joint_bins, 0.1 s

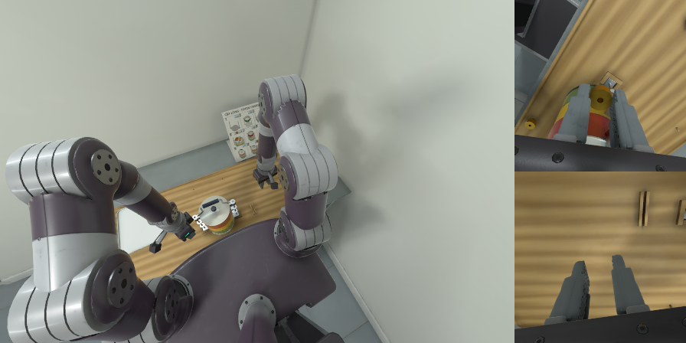R joints 10 24 34 116 -2 6 -13, 338 -238 160, 0 0 -100, -9 100 0, 28. L joints -15 13 38 129 -11 0 -41, 269 132 184, 0 0 -100, 92 39 0, 25. Torso joints 827. Base. Camera 3 -31 889, 47 -24 -85, -45 -89 0

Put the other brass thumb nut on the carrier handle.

128 128 128 128 128 128 128 76 126 140 100 141 138 131 113 52 128 128 128 128
